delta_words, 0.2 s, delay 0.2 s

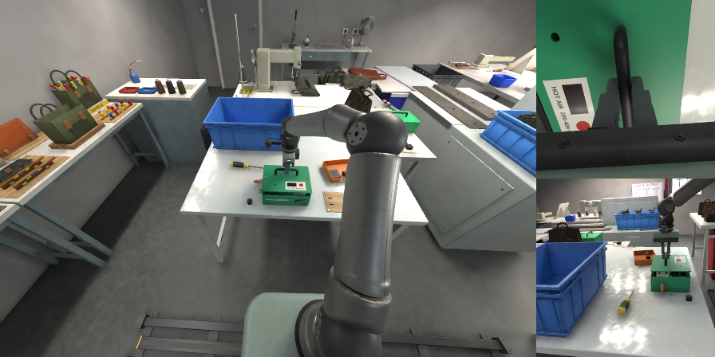R 86 569 598, 0 100 0, 5 0 100, 11. Base. Camera 703, 0 72 69, 100 0 0

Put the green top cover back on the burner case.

R down 5 tipaway 0 close 11 B500500500
